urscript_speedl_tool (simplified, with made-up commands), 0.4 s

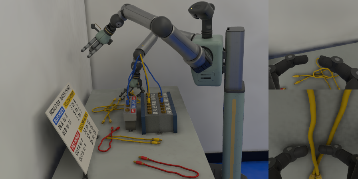R -31 725 2147, -9 99 9, -95 -6 -30, 16, tips 0 -18 128, 23 101 131, 0 16 129, -23 103 129. L -259 323 1823, -68 71 20, 28 0 96, 17, tips 0 18 129, 23 -100 131, 0 -16 130, -23 -100 131. Base. Camera 726, -2 30 95, 100 5 0

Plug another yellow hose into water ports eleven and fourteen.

right: speedl(in_tool([0.000, 0.000, 0.000, 0.00, 0.00, 0.00]), a=5)
right: rq_move(236)
right: set_thumb([0.000, 0.011, 0.001])
right: set_index([0.000, 0.000, 0.000])
right: set_middle([0.000, -0.006, 0.002])
right: set_ring([0.000, 0.000, 0.000])
left: speedl(in_tool([0.000, 0.000, 0.000, 0.00, 0.00, 0.00]), a=5)
left: rq_move(220)
left: set_thumb([0.000, 0.000, 0.000])
left: set_index([0.000, 0.000, 0.000])
left: set_middle([0.000, 0.000, 0.000])
left: set_ring([0.000, 0.000, 0.000])
set_base([0.000, 0.000, 0.000])
